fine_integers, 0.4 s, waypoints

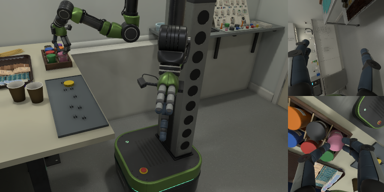R 454 -352 845, -1 0 -100, -60 80 0, 29, tips 0 -23 145, 12 23 146, -12 24 147. L 323 599 952, 48 75 -46, -25 -38 -89, 126, tips 0 75 145, 12 -74 147, -12 -74 147. Base. Camera 573 1020 1306, -36 -79 -50, -91 41 3
45389,-35204,84487,9866,-29772,-49,2941,0,-2318,14463,1151,2282,14645,-1152,2385,14672,32268,59941,95199,-19785,5824,-3559,12610,0,7519,14543,1151,-7408,14653,-1152,-7408,14653,0,0,0

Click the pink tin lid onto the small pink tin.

45311,-35199,83216,9881,-29786,-33,1473,0,178,13366,1152,275,13859,-1152,282,13874,32280,59930,95214,-19787,5825,-3560,12610,0,7519,14543,1151,-7410,14652,-1152,-7410,14652,-2,-18,-1
